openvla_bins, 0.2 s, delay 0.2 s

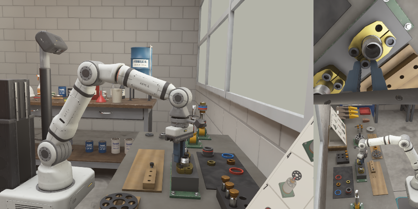R 81 196 884, -2 99 13, -67 8 -74, 15. Base. Camera 397, 2 -99 -13

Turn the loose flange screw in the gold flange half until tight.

127 128 128 128 103 125 71 128 128 128
